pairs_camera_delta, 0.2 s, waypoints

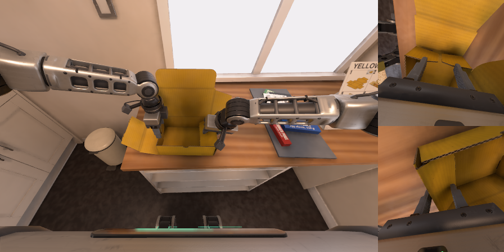R 94 25 540, -19 31 93, -98 -13 -15, 44. L -122 10 527, 1 61 79, 1 -79 61, 64. Base. Head 0 52. Camera 1307, 0 -62 -79

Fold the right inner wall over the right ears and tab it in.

R: position x=+3 y=+11 z=+22 rotation rx=+3.0 ry=+6.6 rz=-4.5 grip=-5 | L: position x=-1 y=+4 z=+4 rotation rx=-0.5 ry=-0.2 rz=+0.0 grip=+1 | base forward=+0 left=+0 turn_left=+0.0
